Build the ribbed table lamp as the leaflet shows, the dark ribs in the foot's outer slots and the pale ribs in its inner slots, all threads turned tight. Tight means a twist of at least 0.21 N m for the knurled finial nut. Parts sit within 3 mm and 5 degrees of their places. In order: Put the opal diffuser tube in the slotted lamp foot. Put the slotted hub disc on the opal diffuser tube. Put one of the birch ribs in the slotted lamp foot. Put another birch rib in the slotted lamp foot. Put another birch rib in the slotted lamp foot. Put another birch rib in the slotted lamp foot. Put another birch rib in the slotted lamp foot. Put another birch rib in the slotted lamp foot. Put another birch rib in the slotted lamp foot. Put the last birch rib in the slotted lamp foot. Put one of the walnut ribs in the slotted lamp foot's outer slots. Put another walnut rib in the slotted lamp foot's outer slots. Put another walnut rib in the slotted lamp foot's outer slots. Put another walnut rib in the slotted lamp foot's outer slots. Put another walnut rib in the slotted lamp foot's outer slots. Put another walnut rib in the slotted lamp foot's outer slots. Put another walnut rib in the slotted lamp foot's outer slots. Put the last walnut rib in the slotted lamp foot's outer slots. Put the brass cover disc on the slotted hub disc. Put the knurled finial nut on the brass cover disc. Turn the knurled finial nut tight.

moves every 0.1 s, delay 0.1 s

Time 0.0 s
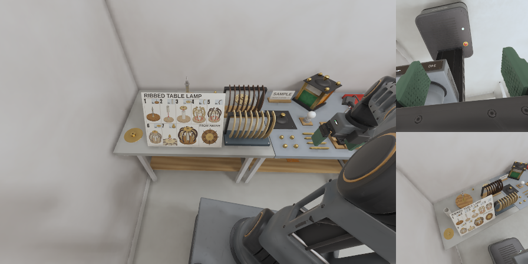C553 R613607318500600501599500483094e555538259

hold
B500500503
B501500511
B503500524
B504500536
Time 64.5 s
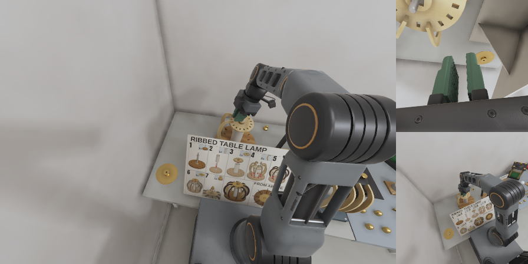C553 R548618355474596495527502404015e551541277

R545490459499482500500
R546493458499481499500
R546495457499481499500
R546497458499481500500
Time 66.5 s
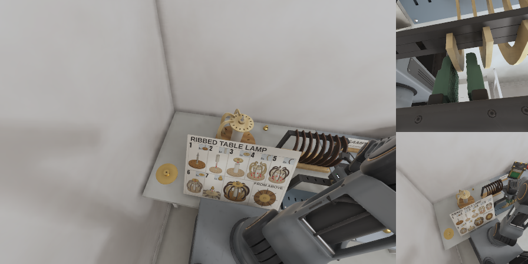C553 R623643285496597474598500481015e569541264

hold
hold
R500500500500500500486
hold
hold
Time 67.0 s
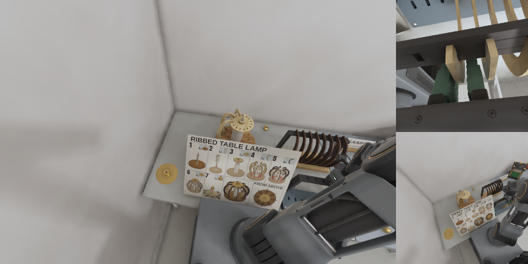C553 R623644285496597474598499481015e570542265

hold
hold
hold
R500498500
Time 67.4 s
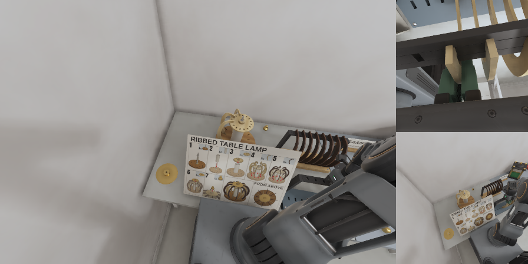C553 R623644285496597474598499481005e570542265

R500490500
R500478500
R500463500
R499450499500502500500
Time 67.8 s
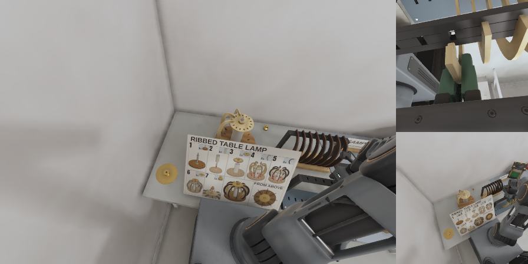C553 R623635285496597474598499481005e565540262

R498441497500506500500
R496439495500512501500
R492443497500520501500
R488450503500525501500
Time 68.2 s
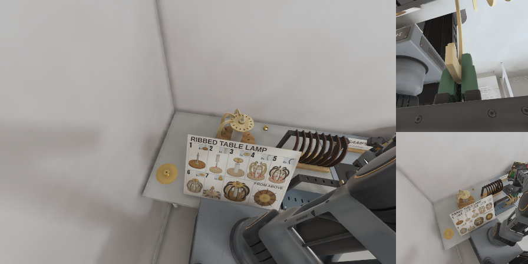C553 R621609284491597477593500464005e554537255

R485462518499525500500
R483475535499523500500
R480489549500517501500
R478500557501512501500
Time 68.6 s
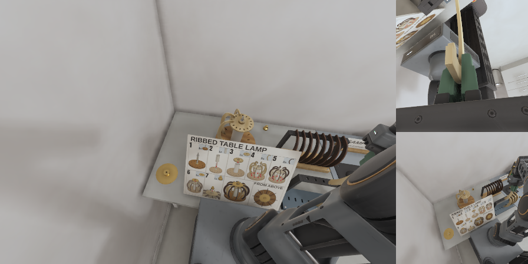C553 R613597297484597480577500436005e554538257

R475510559
R472516557
R465519552
R458521546500499501500
